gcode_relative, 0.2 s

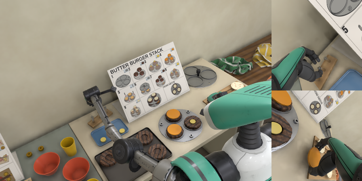R 444 -226 40, 1 -36 -93, 99 -15 7, 65, tips 15 5 124, 23 85 125, 6 85 125, -10 41 61, -22 40 56. L 753 300 81, 0 0 -100, -98 18 0, 26, tips 15 -26 124, 24 -67 125, 6 -68 125, -10 -40 66, -21 -39 60. Base. Camera -290 501 1038, 71 -29 -64, -46 -88 -11

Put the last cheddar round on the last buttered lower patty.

T1 G91 G1 X0.8 Y8.9 Z1.2 A-0.2 B0.3 C0.0 S50.4
T2 G91 G1 X0.0 Y0.0 Z0.0 A0.0 B0.0 C0.0 S26.2
